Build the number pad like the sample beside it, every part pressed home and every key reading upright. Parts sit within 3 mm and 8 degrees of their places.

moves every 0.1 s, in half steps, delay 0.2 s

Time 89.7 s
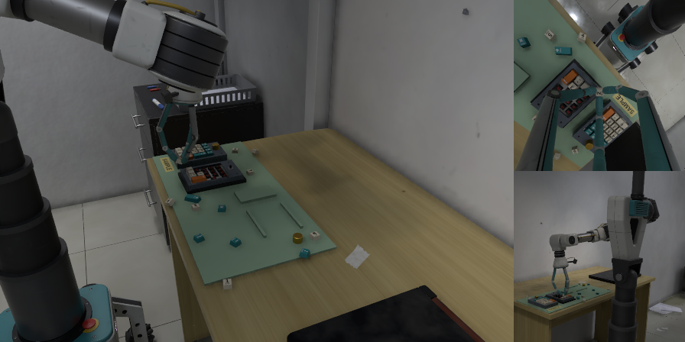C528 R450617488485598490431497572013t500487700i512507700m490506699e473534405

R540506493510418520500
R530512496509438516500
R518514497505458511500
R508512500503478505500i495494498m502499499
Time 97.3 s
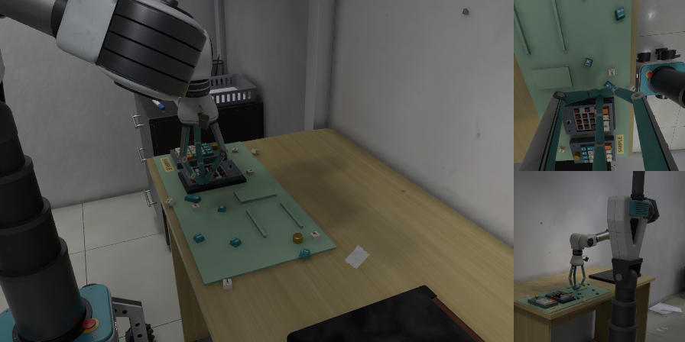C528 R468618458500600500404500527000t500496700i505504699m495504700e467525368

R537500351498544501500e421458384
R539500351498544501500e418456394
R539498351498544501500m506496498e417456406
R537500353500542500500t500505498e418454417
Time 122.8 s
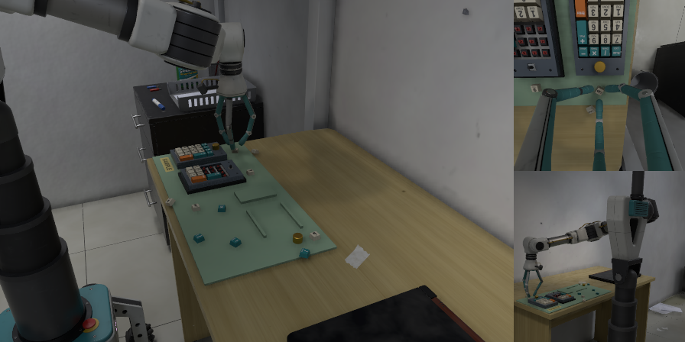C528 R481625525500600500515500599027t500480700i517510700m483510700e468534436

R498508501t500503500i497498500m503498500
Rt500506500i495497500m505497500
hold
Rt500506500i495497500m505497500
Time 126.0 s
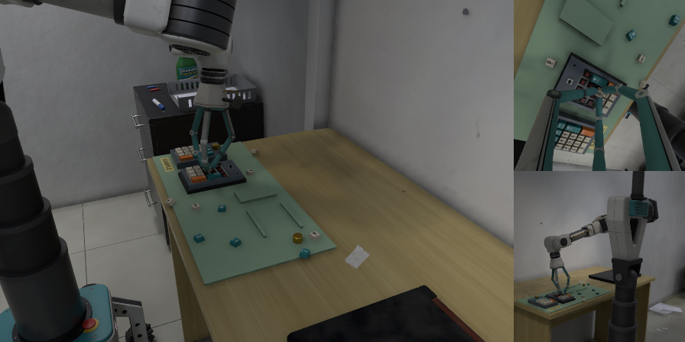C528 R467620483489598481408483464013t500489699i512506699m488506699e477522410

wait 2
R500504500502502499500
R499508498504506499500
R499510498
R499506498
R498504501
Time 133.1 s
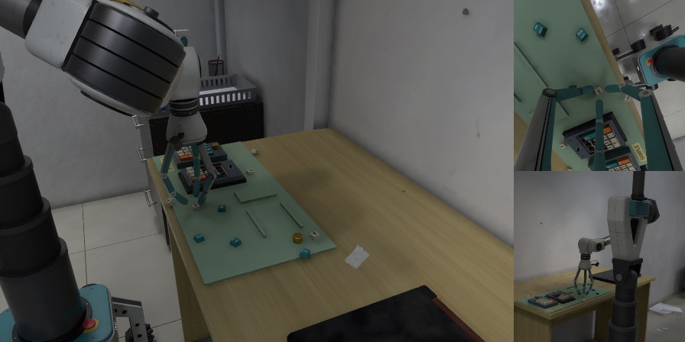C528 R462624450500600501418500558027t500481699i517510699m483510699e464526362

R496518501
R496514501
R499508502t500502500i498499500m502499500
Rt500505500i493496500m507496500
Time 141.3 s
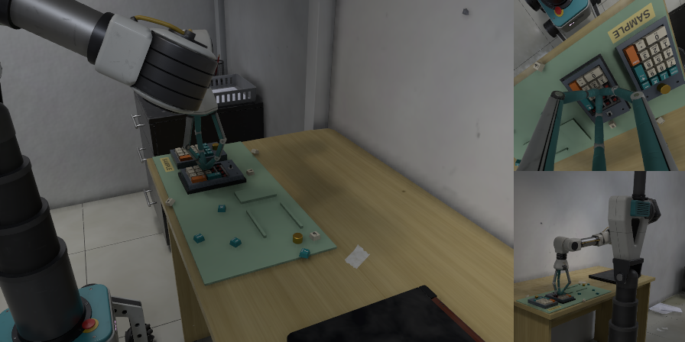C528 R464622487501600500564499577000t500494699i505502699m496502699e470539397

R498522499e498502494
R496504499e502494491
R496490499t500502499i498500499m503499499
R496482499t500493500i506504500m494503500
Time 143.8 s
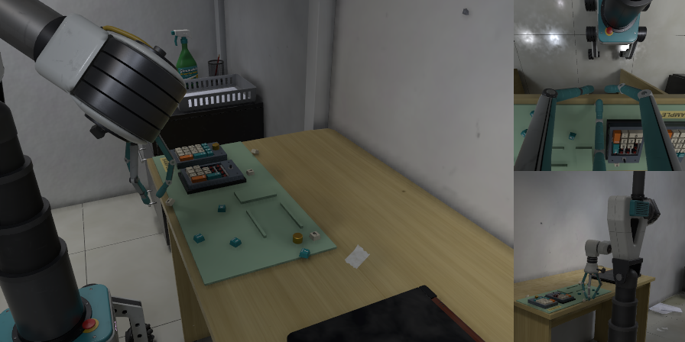C528 R436623453500600501514499599026t500481700i516509700m483510699e462536367

R499530498
R502520501
R505512505
R510502508
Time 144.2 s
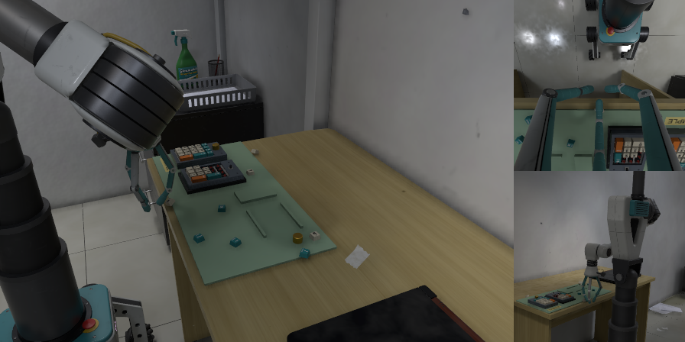C528 R436629453500600500514500599026t500481700i516509700m483510699e461538367

R512498507
R512496507
R510498506
R507498504
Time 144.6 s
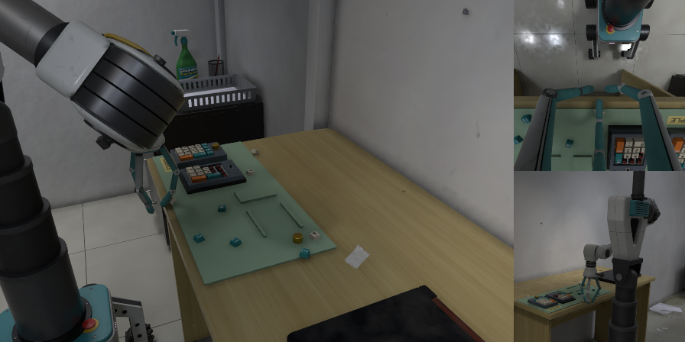C528 R438630454500600500514500599025t500481700i516509700m484509699e461539368

R503496503
R498488501m495503502
R496480499m494504502
R493476498m497502501
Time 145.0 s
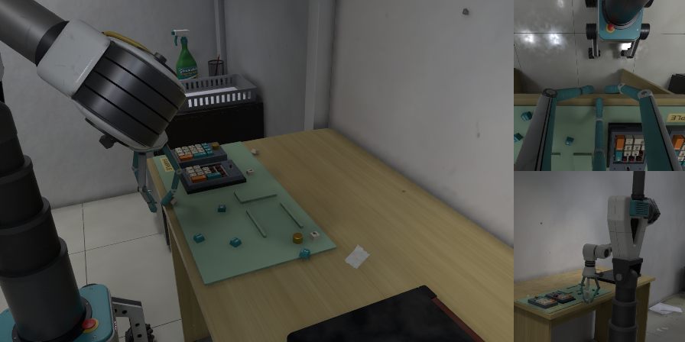C528 R440629454500600500514500599023t500481700i516509700m486508698e462538368

R496474499498502501500m500500499e507482496
R503476503500512500500m501499500
R515480508500524500500m501499500
R531486515500548500500
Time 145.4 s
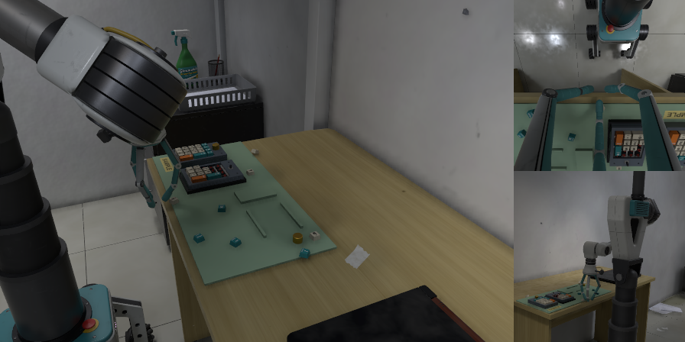C528 R439626454500600500515500599026t500481700i516509700m483510699e462537368

R544492519500566500500
R542496518500564500500
R531498515502548499500
R514498507502526499500
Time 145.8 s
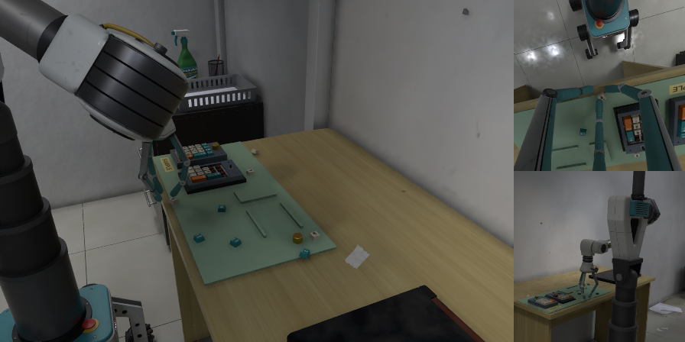C528 R445624456500600500543500590026t500481700i516509700m483510700e463536368

hold
hold
R499498502
hold
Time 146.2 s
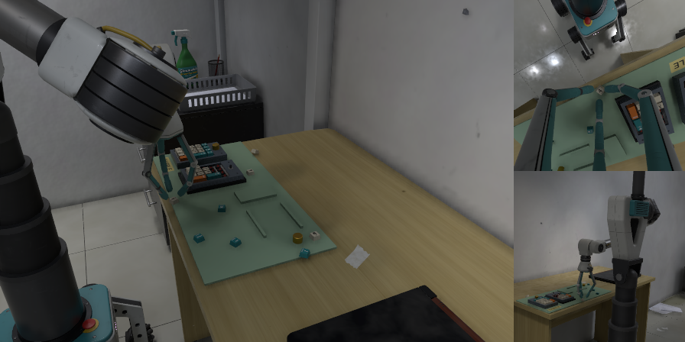C528 R448624458500600501557500582026t500481700i516509700m483510700e462537368

R497500503500502500500
R497508503498518499500
R497516503498530499500
R497520503498528499500e497512503
R497518503
R499514502
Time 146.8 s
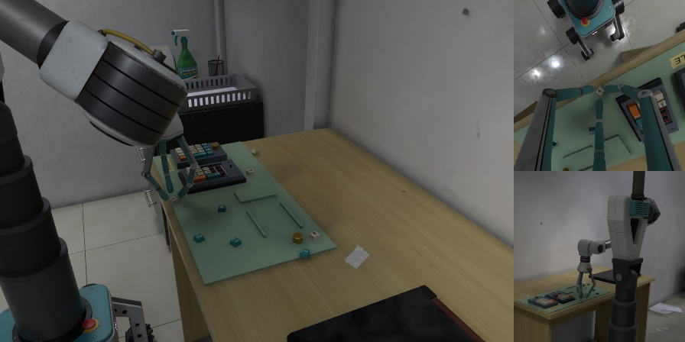C528 R448625458500600500563500577026t500481700i516509700m483510700e462539369

R499508502t500503500i497498500m503498500
Rt500505500i495497500m505497500
Rt500505500i495497500m505497500
Rt500505500i495497500m505497500
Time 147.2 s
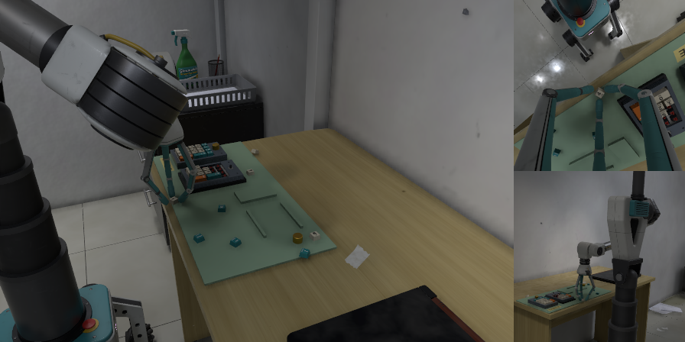C528 R448628458500600500569500573024t500481700i516509700m484509700e462540370

Rt500502499i496498498m504498498
Rt500503498i494497497m506497497
hold
R498486501t500502499
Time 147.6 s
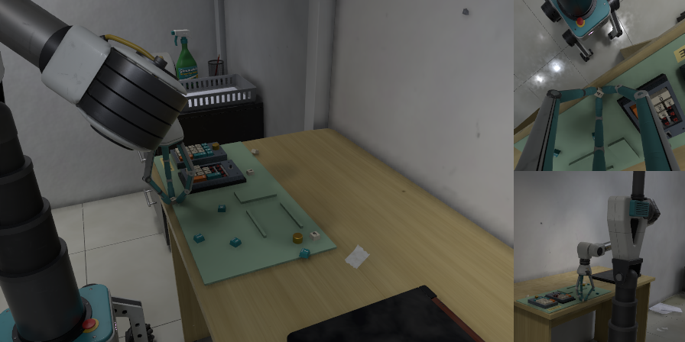C528 R448628458500600500568500573015t500487699i512506700m487506700e462540370

R498472501
R499456504500492500500
R503448510498478501500m505499499
R506450523496456501500
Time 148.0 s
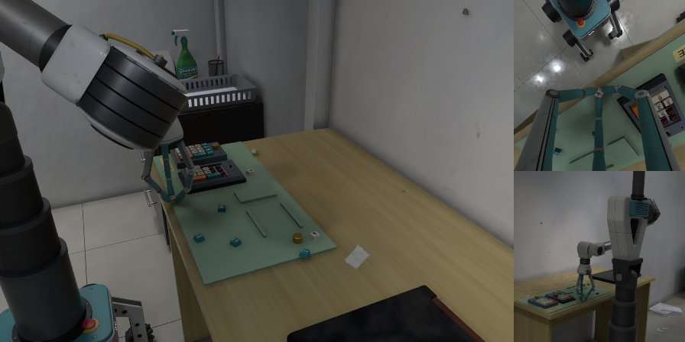C528 R448626458500600500568500573014t500488698i512505699m488506699e462539370

R511460532492434502500
R514476544490414503500i495499499m506498498
R517488549489398505500e538466571
R518494553489392507500e537464575
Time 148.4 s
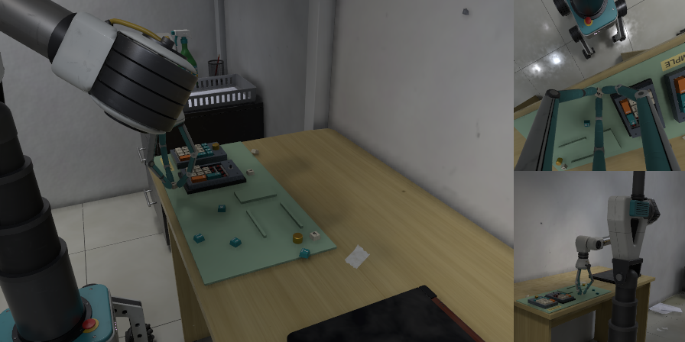C528 R449618461500600498551502586014t500488698i512505699m487506699e466535374

R518496553490388509500i494498498e533464576
R518498551490388509500e527468576
R518498551490388511500
R518498553489390513500
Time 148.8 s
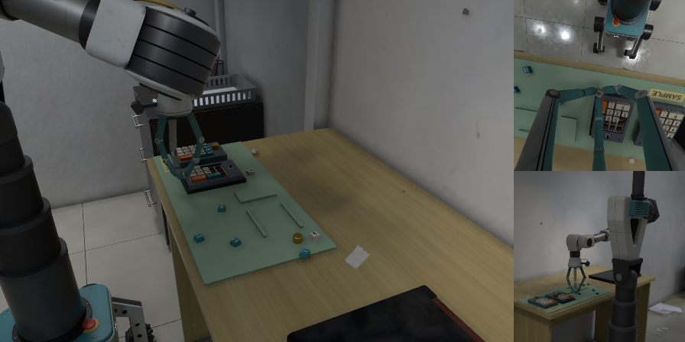C528 R453617469500600492490508599014t500488698i512506700m488506699e472529387

R518498553490390515500
R520498553490390517500
R520498553490388517500
R520498553491388519500
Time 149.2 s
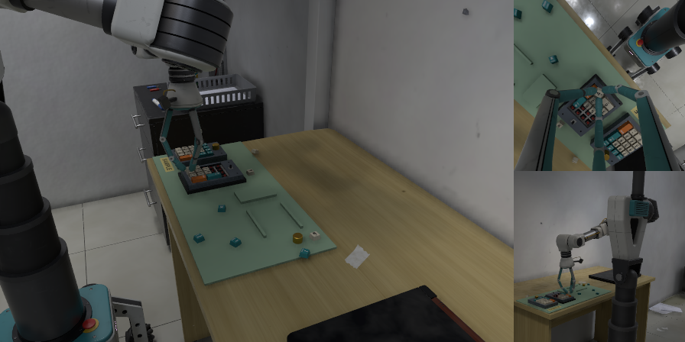C528 R456617478500599485430510571014t500488698i512506699m488506699e476524402

R518498551489390522500
R517502547491400521500t500501500e498480571
R513506542491412521500
R511510532494434516500
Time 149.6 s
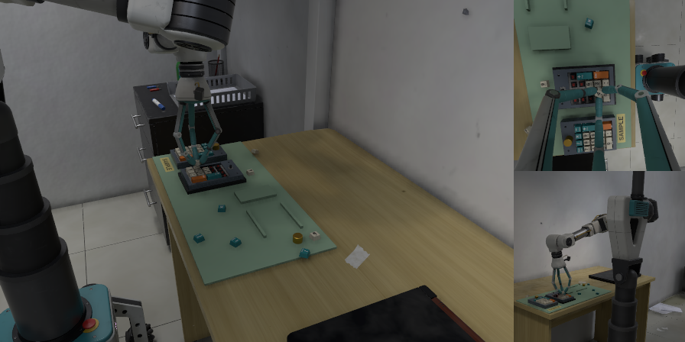C528 R460617486500598479401502511014t500488698i512506699m488506699e477520415

R506512521497454511500t500502500
R503512512499476504500
R499508504
hold
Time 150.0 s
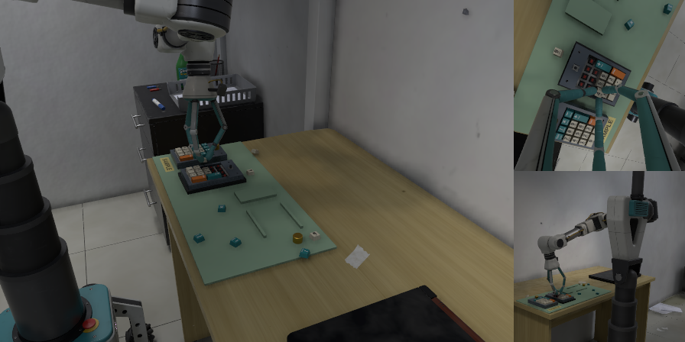C528 R463619492500597474406491468014t500487699i512506699m488506699e476519425

hold
R498500501
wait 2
R498506499
R497512497498502499500
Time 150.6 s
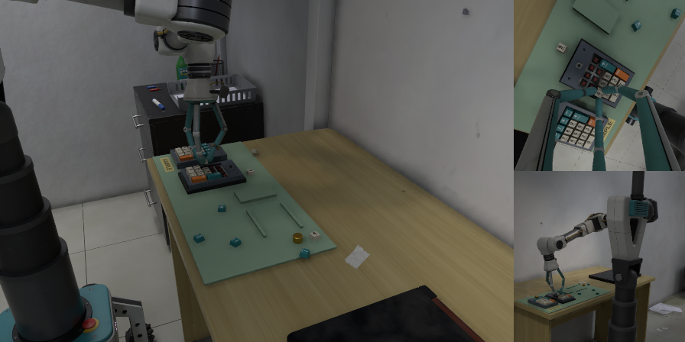C528 R463620492500597475407491464014t500488699i512506699m488506699e476519425

R497514497
R498510501
hold
R496502501
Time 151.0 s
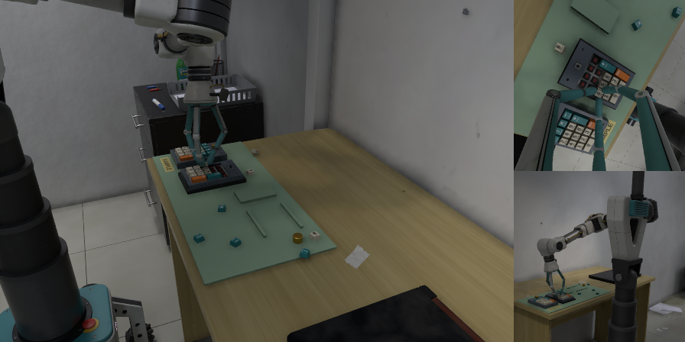C528 R463622492500596474407491465014t500488699i512506699m488506699e475521426

Rt500502499
Rt500501499i496499499m504499499
Rt500501500i498500500m501500500
Rt500499500i500501500m499500500
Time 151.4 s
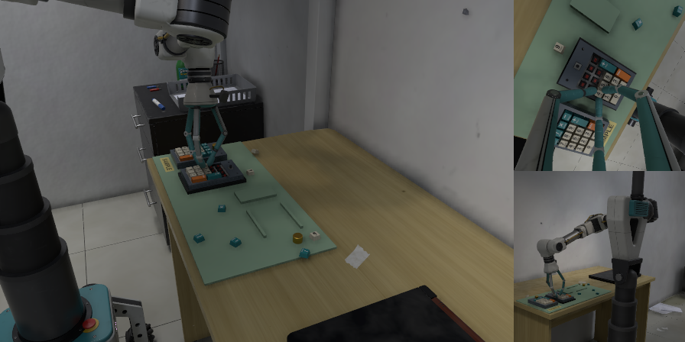C528 R463623492501596473407491465014t500488699i512505699m488506699e475521426

Rt500499500i501501500m499501500
Rt500498500i502502500m498501500
Rt500497500i503502500m497502500
Rt500496500i504503500m496503500
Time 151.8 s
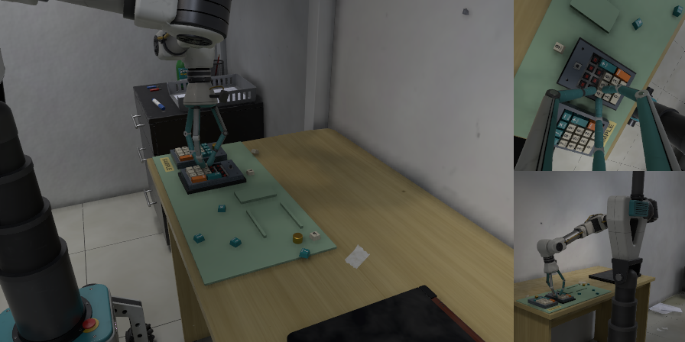C528 R463623492501596473407491465016t500486699i513506699m487506699e475521426

Rm495503500
Rm495503501
Rm495503501
R499498502
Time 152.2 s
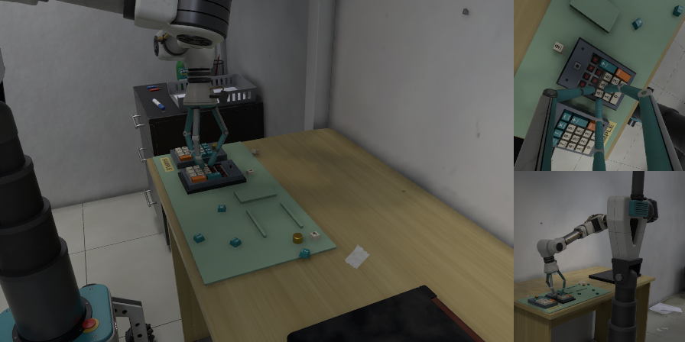C528 R463623492500596474407491465023t500482699i517509699m485508698e475521426

R499494502
R497490505502500499500
R495482503510500499500m497501501
R494478500523500500500t500501501i498500501m501500501
R493478496531500500500t500503500i496499500m504498500
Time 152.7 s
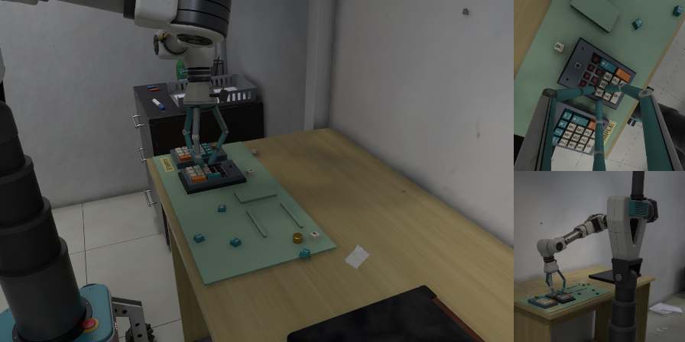C528 R463622492500597474407491465027t500482699i517509699m481511699e475521426

R490482492535500501500t500504500i496498500m505498500
R488488495531500500500t500505500i495497500m505497500
R491492496523500500500i496497500m505498500
R494494500513500501500t500504500i496498500m505497500
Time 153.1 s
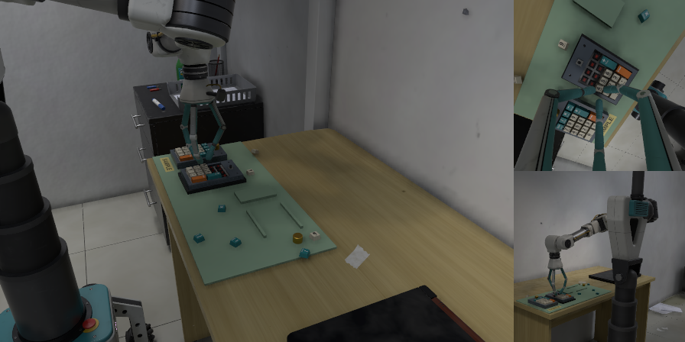C528 R462619493501600492407498464019t500486699i513508699m484509700e477520414

Rt500505500i495497500m505497500
Ri495498500m505497500
Rt500504500i495498500m505497500
Rt500504500i495497500m505497500
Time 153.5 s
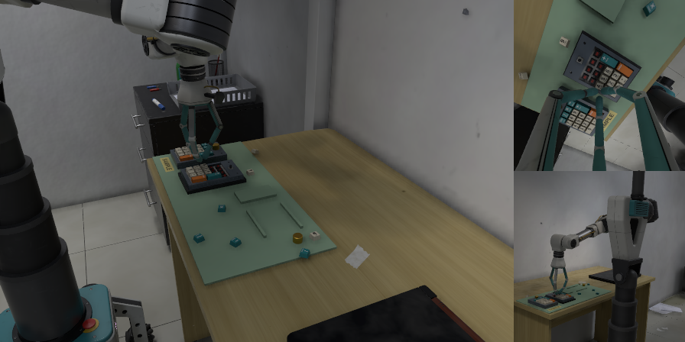C528 R461619493500600500407500464006t500491699i508504700m490505700e477521407

R498500501t500505500m505497500
R505504495t500504499i495497498m505497498
R511510489500502500500t500506498i492495497m508496497
R511512489
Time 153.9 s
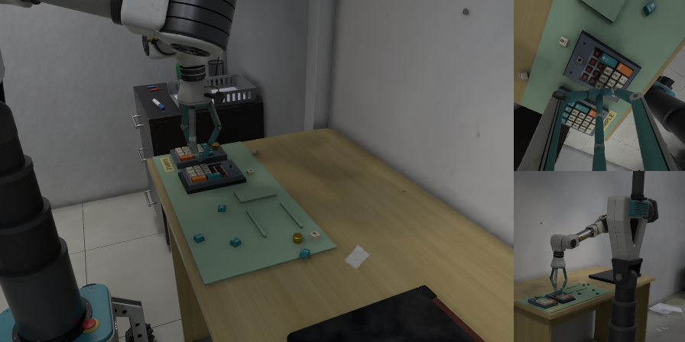C528 R461619493500600500407500464000t500494700i505503701m494503701e477521407

R505512495i492495497
R498508501
R497506503499502498500
R499504502499510498500
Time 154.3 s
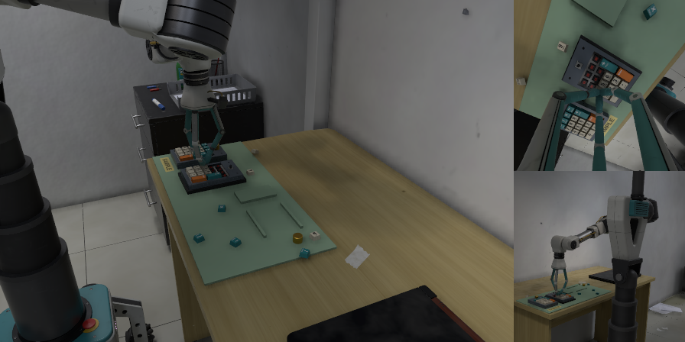C528 R463621491500600500407500464000t500495700i504503700m495503700e477522405

R498502501500520500500
R498502501500528500500
R498502501500530500500e499504496
Rm507496497
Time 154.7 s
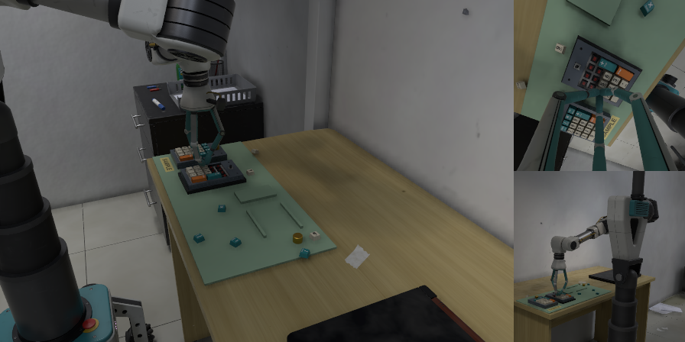C528 R463621491500600500404500471000t500495700i504503700m495503700e476523405

R498500501500510500500
R496496501t500505498i493496497
R496490501m507496497
R490484509
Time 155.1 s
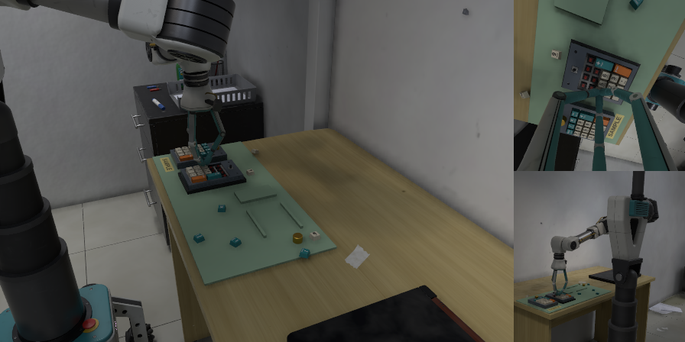C528 R463621491500600500402500482000t500495700i504503700m495503700e476523405

R487480514
R487484514
hold
R497496503
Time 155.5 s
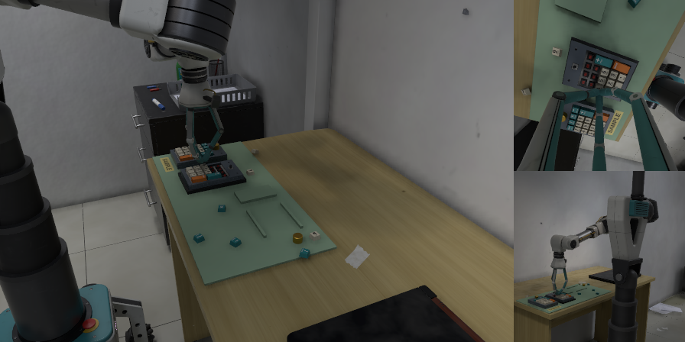C528 R462619493500600500402500482000t500495700i504503700m495503700e477522406

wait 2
R505504495t500504498
R509510487500502500500
R509512487
R504512493i493497497
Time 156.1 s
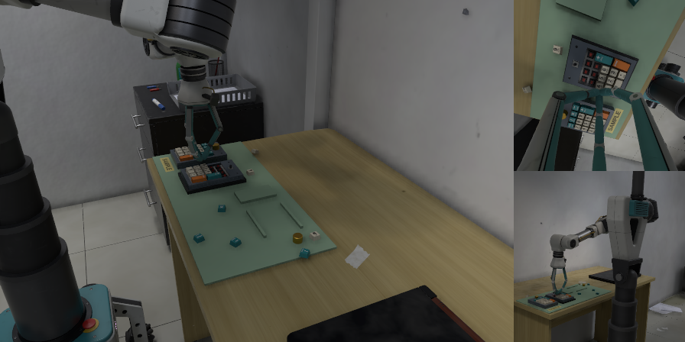C528 R461619493500600500402500482000t500495700i504503700m495503700e477522406

R500508500
R498508501499502498500
R496504501500508500500
R496502501500518500500m506496497
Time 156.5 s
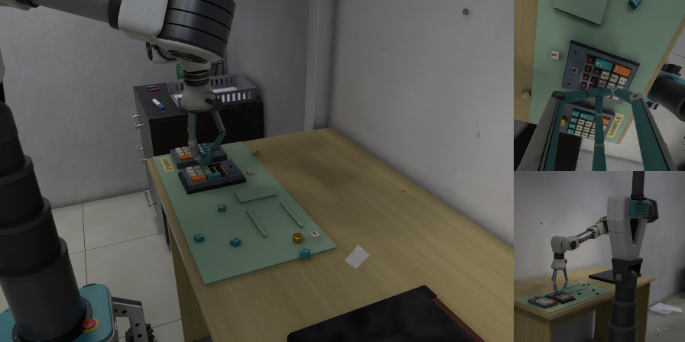C528 R463621491500600500401500483000t500494699i504503700m495503700e476523405

R496502501500524500500i494497497
R496500501500526500500
R496500501500518500500
hold
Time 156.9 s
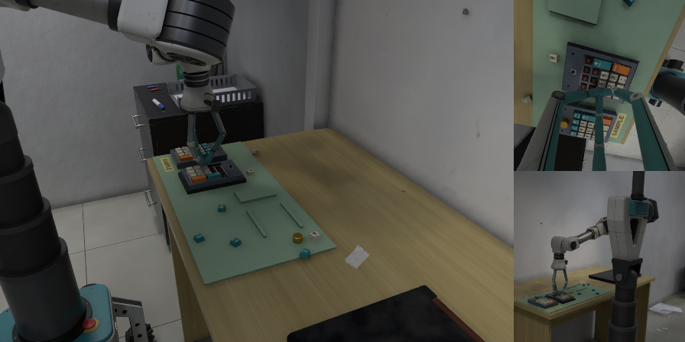C528 R463622491500600500400500491000t500494699i504503700m495502700e476524404

R498494501
R497490503
R492482510
R488478516i494497498
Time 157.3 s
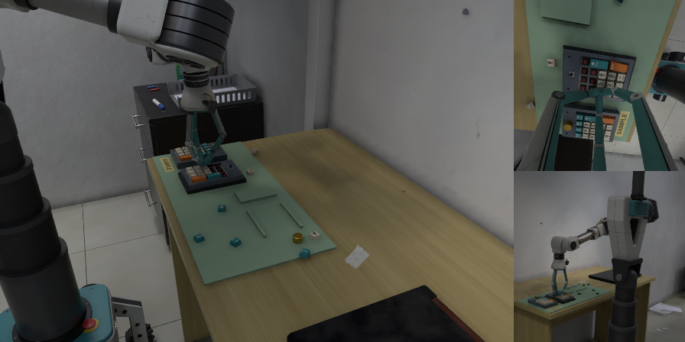C528 R463622491500600500400500499000t500494699i504503699m495502699e476525404

R490482515
hold
hold
hold
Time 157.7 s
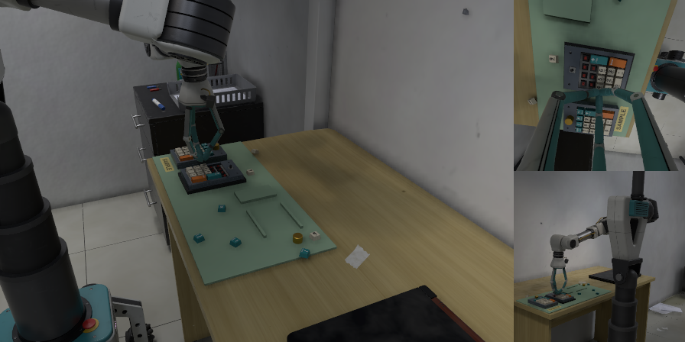C528 R462619493500600500400500499000t500494699i505503700m495502699e476524406

hold
hold
R502506491
R506512484498502501500
R504514484
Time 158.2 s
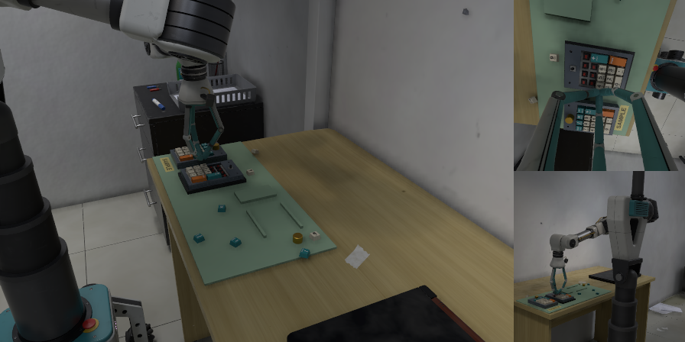C528 R462619494500600500400500499000t500494699i505503700m495502699e476524406

R502512491
R498514499
R498516501
R498522501m506497498
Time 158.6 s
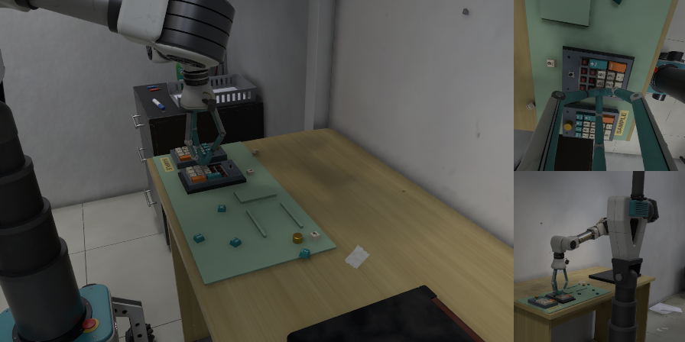C528 R463621491500600499400500500000t500494699i505503700m495502699e476524404

R498532501
R498538501i493496498
R496542499m506496499
R496542499t500504499
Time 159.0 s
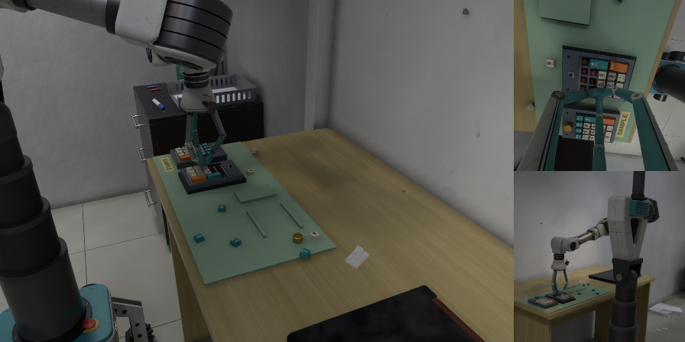C528 R463622491500600500400500500000t500495699i505503698m496503698e476525405

R496542499498500501500
hold
hold
hold
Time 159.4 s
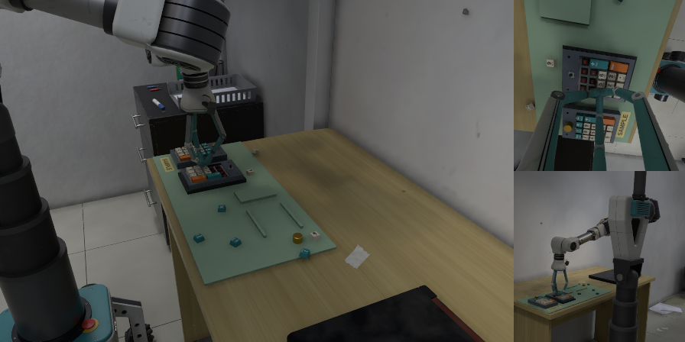C528 R463622492501600500400501500000t500495698i505503698m496503698e476526405

R498522499
R498502499t500505500
R498490499t500501500i497498500m502499500
R499482498t500492500i506503500m493504500e504482491
R510476499500494500500t500487500i512507500m488507500
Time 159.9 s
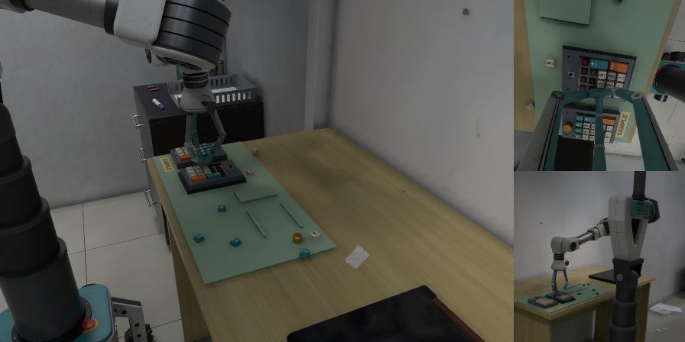C528 R463622491501600499400501500000t500495699i505503699m496502699e476526405

R529476500502486499500t500488500
R565482503502472499500t500493501
R598486503500462500500
R621488505500454500500
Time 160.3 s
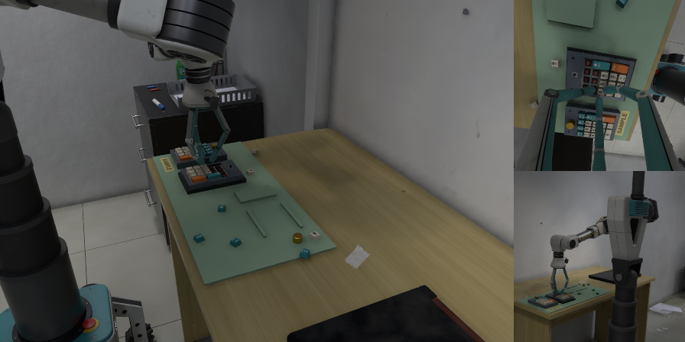C528 R465619491500600499400500497022t500482699i515509699m485508699e476522404

R621496505500452500500
R598510503502460499500
R567524503502472499500
R533532501
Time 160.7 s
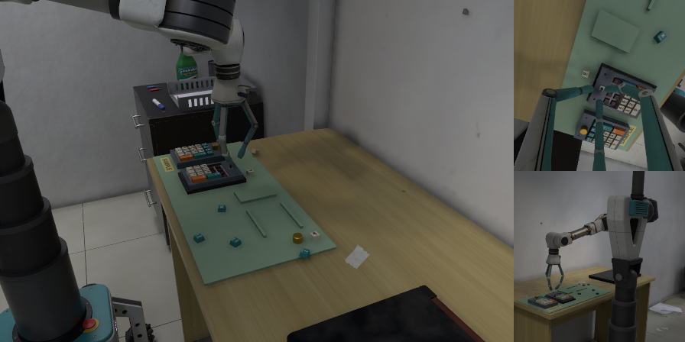C528 R484618492500600500404500472027t500480700i517510699m483509699e477518405

R511530503
R501518502499498498500
hold
hold
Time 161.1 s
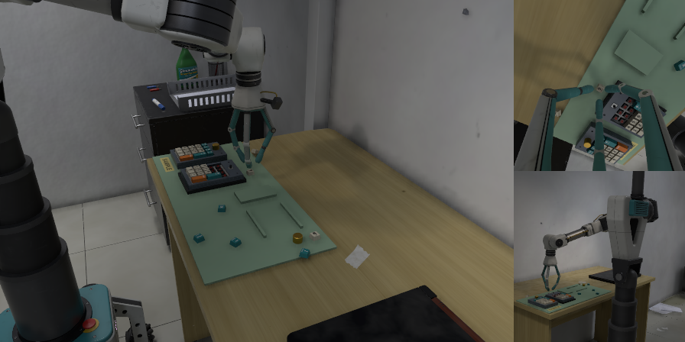C528 R493623492499600500408500460027t500480700i517510699m483509699e477520407

hold
R498508499500498500500
R499516496499496498500
R499522496
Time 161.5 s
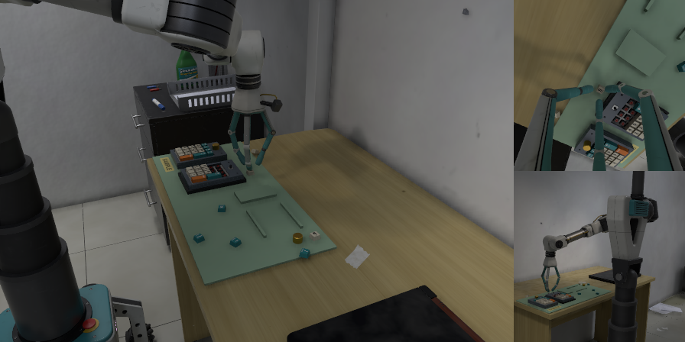C528 R493624492500600500408500460027t500480700i517510699m483509699e477520407

R498518501
R497512503
R497508503t500504500i498499500m502499500
Rt500506500i496497500m504498500
